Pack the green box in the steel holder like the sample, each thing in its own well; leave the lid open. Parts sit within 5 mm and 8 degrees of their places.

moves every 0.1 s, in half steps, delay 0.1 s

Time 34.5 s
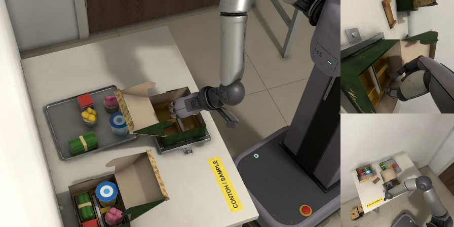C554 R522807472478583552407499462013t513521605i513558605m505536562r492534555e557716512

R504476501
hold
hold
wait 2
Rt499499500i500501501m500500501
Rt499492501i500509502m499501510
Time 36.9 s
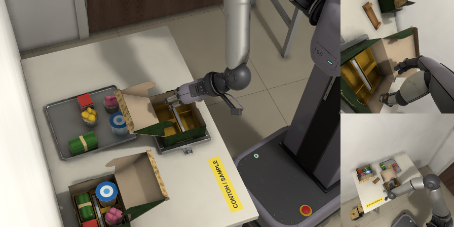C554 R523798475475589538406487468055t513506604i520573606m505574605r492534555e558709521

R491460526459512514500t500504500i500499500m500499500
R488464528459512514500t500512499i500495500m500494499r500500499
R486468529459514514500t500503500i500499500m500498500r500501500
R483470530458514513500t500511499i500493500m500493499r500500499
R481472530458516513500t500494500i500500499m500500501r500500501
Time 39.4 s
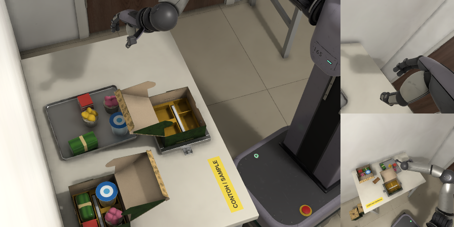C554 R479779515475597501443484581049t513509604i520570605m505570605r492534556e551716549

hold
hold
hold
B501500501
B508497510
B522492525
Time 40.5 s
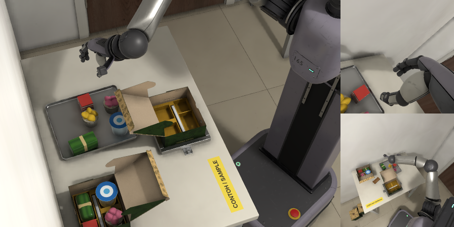C554 R457781478476597497431486571049t513509604i520570605m505570605r492534556e521717521

B527491531
B512496515
hold
hold
hold
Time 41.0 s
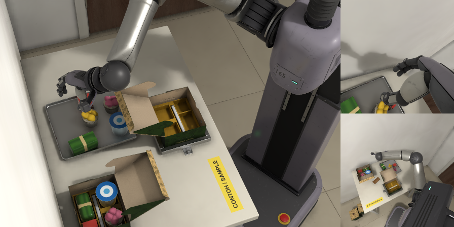C554 R452780461476597495426485565049t513509604i520570605m505570605r492534556e513717512

hold
hold
hold
hold
R506514496498504499500
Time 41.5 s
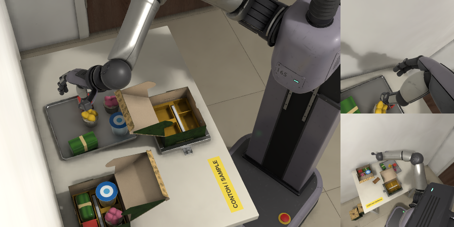C554 R452780461476597495426485565049t513509604i520570605m505570605r492534556e513717512

R508534488496510499500
R511562480492518497500
R512582477489526494500
R515592475491532490500
R513594475493536485500
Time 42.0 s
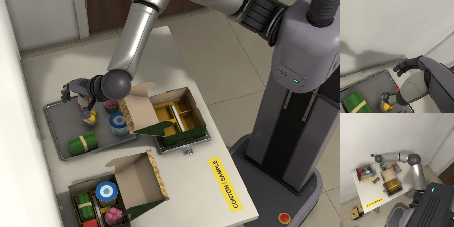C554 R453789458478597493432489572049t513509604i520570605m505570605r492534556e512721507

R513588475496534480500
R512582477501528479500
R511568480502522482500
R510552484502516488500
R508530490500508494500
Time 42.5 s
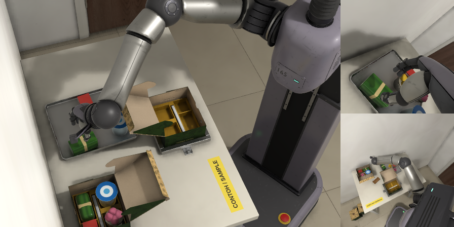C554 R456809453490599496450499587049t513509604i520570605m505570605r492534556e510736492

hold
hold
hold
hold
R500512500
R500526500501500498500
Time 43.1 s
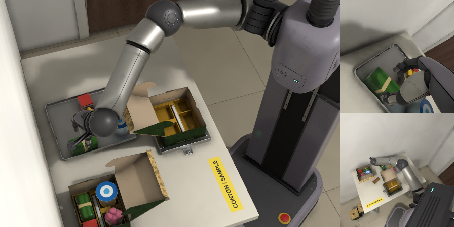C554 R456812452492600496452500588049t513509604i520570605m505570605r492534556e510738491

R500536500
R501534498
R501524498
hold
hold
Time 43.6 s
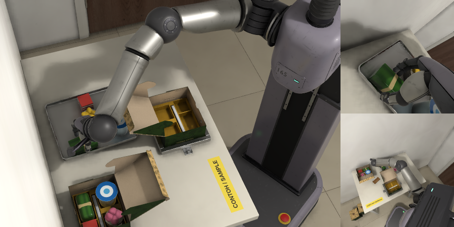C554 R456818452493600496452500588049t513509604i520570605m505570605r492534556e509741489

hold
Rt500505500i500496500m500496500
Rt500512500i500488500m500488500
Rt500508500i500491500m500491500
Rt500505500i500498500m500499500r500500499
Ri500497500m500497500
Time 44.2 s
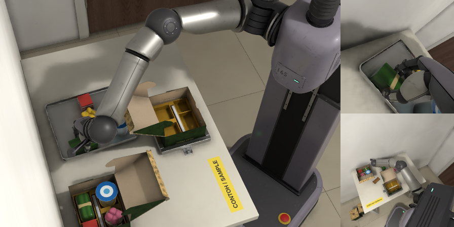C554 R456819452493600496452500588032t513517604i520561605m505561605r492534556e509742489

Rt500503500i500496500
Rt500504500
hold
Rt500509499i500495499m500496499r500500499
Rt501513497i499493498m500494498r500500497
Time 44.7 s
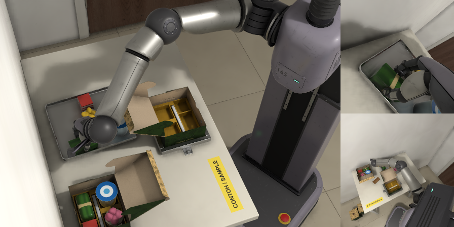C554 R456819452493600496452500588027t513519605i520559606m506559605r492534555e509742489

Rm500494498
hold
Rt500506499r500500498
Rt500504500i500497500m499498500r500500498
Rt500503500r500500498
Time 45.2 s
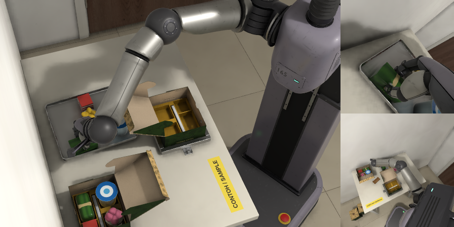C554 R456819452493600496452500588021t513523604i519556605m506557605r492534551e509742489

Rt500503500i500498500r500501498
Rr500501500
Rt500503500
Rt500503499r500500502
Rt500503499m500498500r500499502
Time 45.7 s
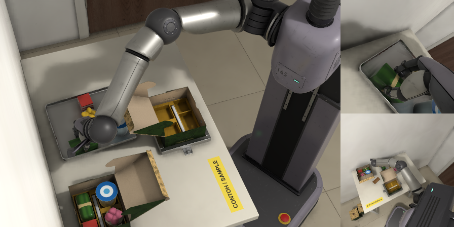C554 R456819452493600496452500588024t513520605i520557605m505557605r492535550e509742489

Rt500503499r500499502
Rr500500502
Rr500500502
hold
Rt500503500i500498500
hold
Rr500500501
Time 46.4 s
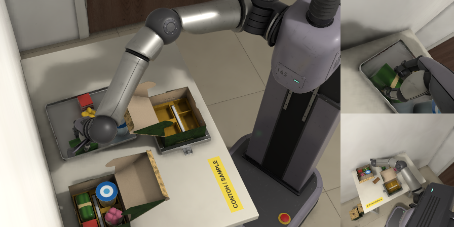C554 R456819452493600496452500588025t512519605i520557606m505557606r492534554e509742489

hold
hold
R504482501
R504464501499498502500
R512436502498490499500
R521416505496482499500
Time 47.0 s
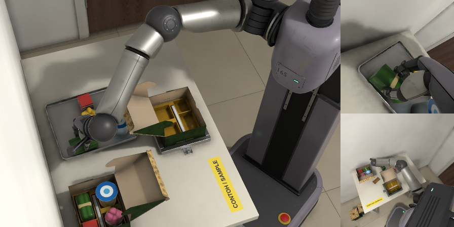C554 R456814452493600495451500587026t512519605i520557606m505557606r492534555e509738490

R530398506493472496500
R533390507491466495500
R536390506492460493500
R538390507492460493500
R540394505494462494500
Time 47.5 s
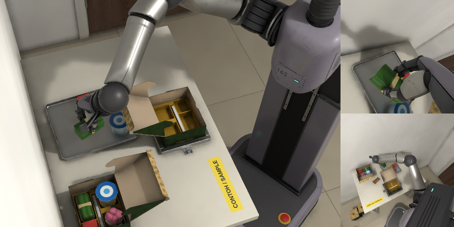C554 R463792453499599489431507572026t512519605i520557606m505557606r492534555e511723506

R540400505494466494500
R539420505496474494500
R532442505498482495500
R522466503499490497500
hold
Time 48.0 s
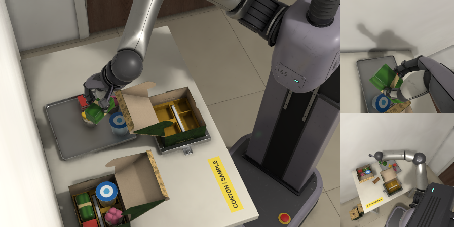C554 R470776454504599486419512558026t512519605i520557606m505557606r492534555e513717517

hold
R503498499
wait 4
R503498499
hold
hold
hold
B497495500
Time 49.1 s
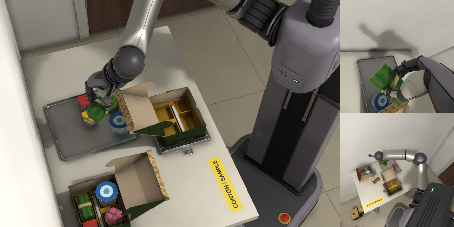C554 R470776454505599486419512558026t512519605i520557606m505557606r492534555e513717517

B491485500
B483473500
R501498511 B477462500
B473454501
B470449501
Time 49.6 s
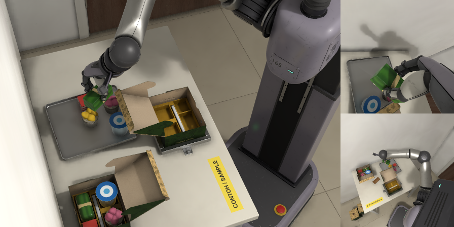C554 R466776468505599486419512558026t512519605i520557606m505557606r492534555e507717535

B468448500
B469448500
B471452501
B474458501
B479466500
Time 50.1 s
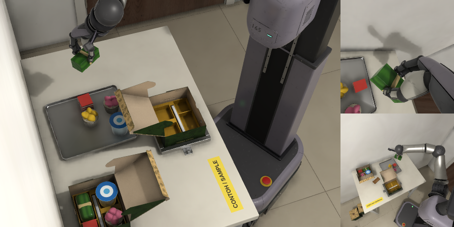C554 R455776499505599486419512557026t512519605i520557606m505557606r492534555e497717564

B486476500
B493488500
hold
hold
hold
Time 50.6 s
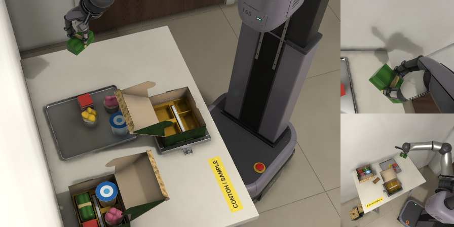C554 R452776508505599486419512557026t512519605i520557606m505557606r492534555e495717571

hold
R498500506500500500500
hold
hold
hold
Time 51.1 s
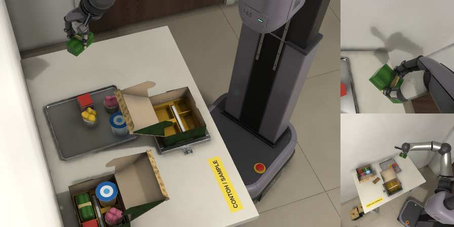C554 R452776508505599486419512557026t512519605i520557606m505557606r492534555e495717571

hold
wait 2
R503502499
R503514499e500516500
R502532501e500534500
R502550501e499550502
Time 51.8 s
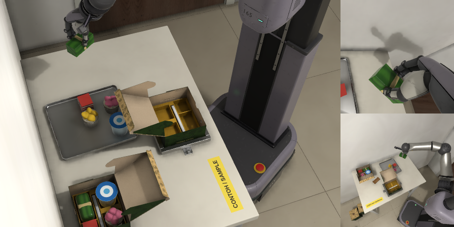C554 R452777508505599486419512557026t512519605i520557606m505557606r492534555e495717571

R502558501e497556501
R503558499e498554499
R504552499e500552500
R504550499e500552500
R502544501e501552503
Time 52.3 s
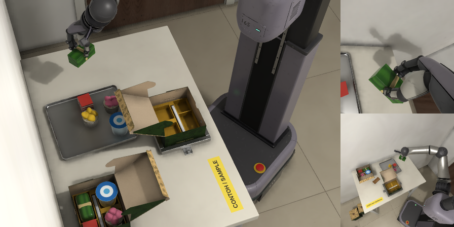C554 R452790508505599486419512557026t512519605i520557606m505557606r492534555e495731571

R502532501e501544503
hold
hold
hold
hold
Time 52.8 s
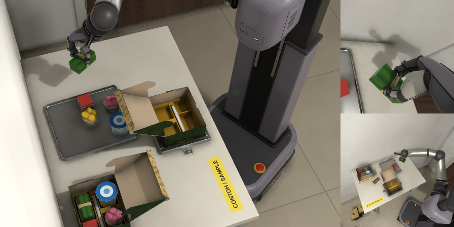C554 R452795508505599486419512557026t512519605i520557606m505557606r492534555e495736571

hold
hold
hold
hold
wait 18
R518482491500496500500
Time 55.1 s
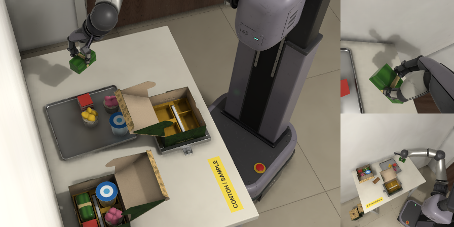C554 R452796508505599486419512557026t512519605i520557606m505557606r492534555e495736571

R536464483499490497500
R562444466499482497500
R583432456498476495500
R600430448498470495500
R609434442498466493500
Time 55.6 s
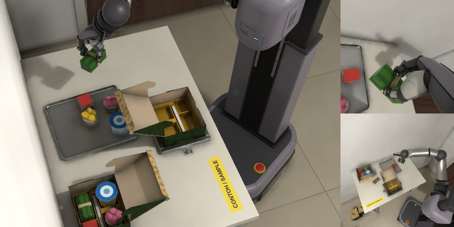C554 R465785501509599486413515546026t512519605i520557606m505557606r492534555e498731570

R616442438499460491500
R619450437497458490500
R624464435497456490500
R626478435499456491500
R626498435499456489500
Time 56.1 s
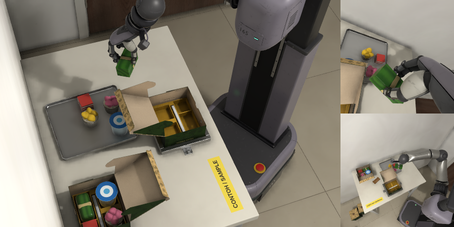C554 R490776488519598489404521518026t512519605i520557606m505557606r492534555e503725565

R624516435499456489500
R619540437499456489500
R612560443501456490500
R602582450501458490500
R591596455501460490500
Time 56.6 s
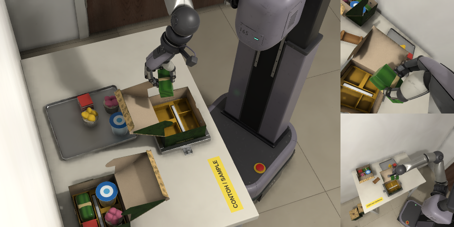C554 R515785475528596497405527486026t512519605i520557606m505557606r492534555e506725553

R578608463501466492500
R565610470503470492500
R548594478502478494500
R532572486501484496500
R519542494
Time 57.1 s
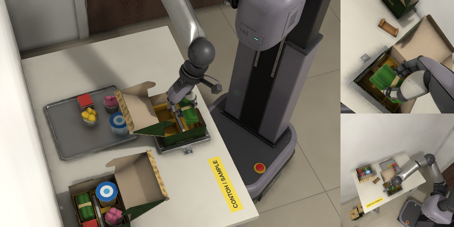C554 R528806469533594505411532468026t512519605i520557606m505557606r492534555e506732541

hold
R504504499500498500500
hold
hold
R500498500
hold
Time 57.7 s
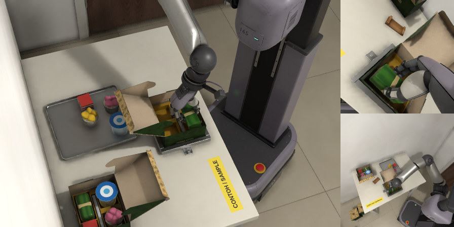C554 R529809469533594506412533466026t512519605i520557606m505557606r492534555e506733540

hold
hold
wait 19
R504514501498500499500
R505530504496500499500
R505538504
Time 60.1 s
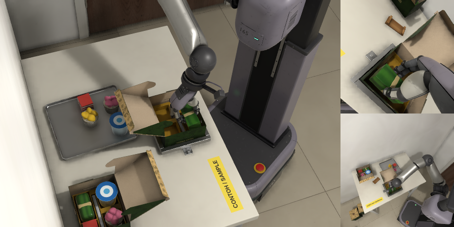C554 R529811469533594505412533466026t512519605i520557606m505557606r492534555e505734539

R505534504
R504520501
hold
hold
hold
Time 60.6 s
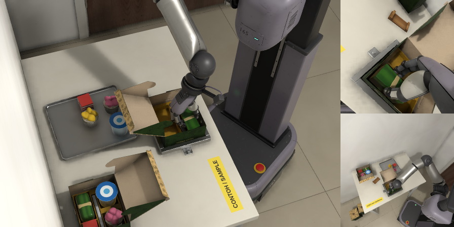C554 R529815469533594504412533465026t512519605i520557606m505557606r492534555e505735538

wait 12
Rt500503499i500499499m500500499
Rt500500499i500502499m500502499r500500501
Rt500499500i500504500m500504500
Rt500499500i500504500m500504500
hold
